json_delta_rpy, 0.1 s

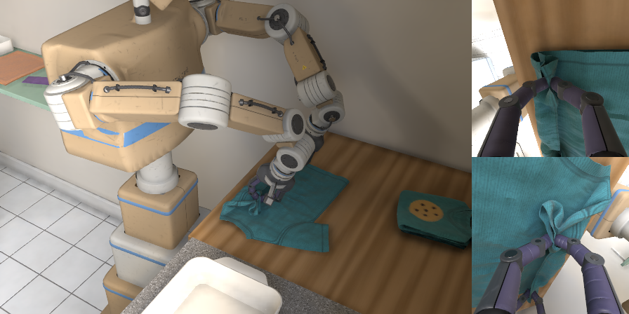R 353 -45 935, -41 23 -88, -91 -16 38, 0, tips 0 -4 147, 0 12 148. L 367 147 932, -43 11 -90, 87 -21 -44, 0, tips 0 7 147, 0 -9 147. Base. Camera 679 -906 1720, -34 74 -58, 91 42 0

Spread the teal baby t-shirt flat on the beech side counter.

{"right": {"position": {"x": 1.9, "y": -1.1, "z": -0.3}}, "left": {"position": {"x": 1.0, "y": -0.4, "z": -0.3}}}
